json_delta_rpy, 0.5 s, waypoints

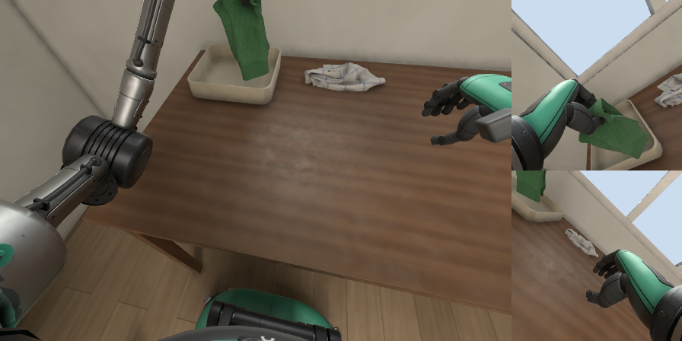R 497 -232 955, 34 6 -94, 92 17 34, 40, tips 15 20 124, 21 74 126, 4 74 125, -13 75 121, -28 77 109. L 701 155 1081, 44 -2 -90, -90 4 -44, 4, tips 14 -28 124, 22 -47 125, 2 -48 126, -13 -47 122, -28 -49 110. Base. Head 12 45. Camera 156 17 1231, 55 15 -82, 20 -98 -4

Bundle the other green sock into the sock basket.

{"right": {"position": {"x": -0.1, "y": 0.0, "z": -0.4}, "grip": 0.42, "thumb": {"thumb_x": 0.0, "thumb_y": -0.3, "thumb_z": 0.8}, "middle": {"middle_x": -0.1, "middle_y": 0.5, "middle_z": 0.3}, "little": {"little_x": 0.0, "little_y": 0.1, "little_z": 0.0}}, "left": {"position": {"x": 142.0, "y": 86.8, "z": -18.8}, "rotation": {"roll": 0.1, "pitch": -8.0, "yaw": -11.0}, "grip": 0.00, "thumb": {"thumb_x": 3.7, "thumb_y": -27.6, "thumb_z": -10.1}, "index": {"index_x": -3.1, "index_y": 14.8, "index_z": -7.2}, "middle": {"middle_x": 2.9, "middle_y": 8.8, "middle_z": -5.4}, "ring": {"ring_x": 0.1, "ring_y": 0.3, "ring_z": -0.1}, "little": {"little_x": 0.2, "little_y": -0.5, "little_z": 0.0}}}
